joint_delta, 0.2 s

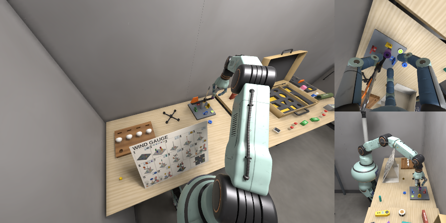R joints 33 54 56 7 64 141, 564 -352 180, 6 3 -100, -100 -5 -6, 38, tips 0 -27 147, 23 14 146, -23 13 146. Torso joints 305. Base. Camera 43 189 771, 60 -17 -78, -27 -96 0

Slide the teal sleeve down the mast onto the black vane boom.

R525435609501462483501t500499500i500500500m500500500 B500500500
